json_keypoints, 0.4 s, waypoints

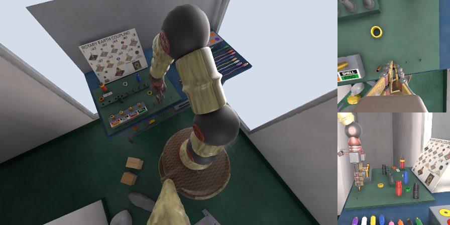R 476 -12 917, 0 0 -100, -12 -99 0, 5. Camera 30 162 1737, 36 -20 -91, -48 -88 0
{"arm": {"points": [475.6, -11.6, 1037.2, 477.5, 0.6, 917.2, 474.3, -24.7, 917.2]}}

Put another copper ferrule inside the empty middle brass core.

{"arm": {"points": [475.6, -1.6, 1078.6, 478.1, 8.3, 958.7, 476.4, -11.6, 958.6]}}
